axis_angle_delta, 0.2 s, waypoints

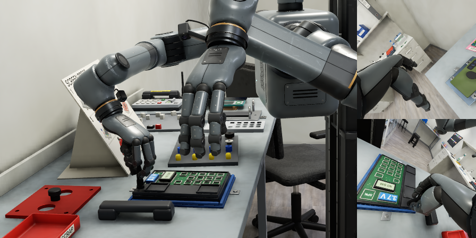R 437 207 72, 0 0 -100, -82 58 0, 13, tips 17 31 123, 25 60 125, 6 61 125, -13 40 67. L 283 598 248, -2 2 -100, -39 -92 -1, 96, tips 17 13 122, 29 -106 123, 6 -107 125, -18 -107 121. Base. Camera 297 1381 460, 4 -97 -23, -100 -2 -6

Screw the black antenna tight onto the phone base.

right position: 0.0 0.0 0.0; rotation: -0.04 -0.03 1.00 10.5; gripper: 0.5; thumb: 0.0 0.3 0.0; index: -0.1 -0.5 -0.1; middle: 0.0 -0.5 0.0; ring: 0.0 0.0 0.0
left position: -0.1 0.0 0.0; thumb: 0.0 0.0 0.0
base: 0.0 0.0 0.0
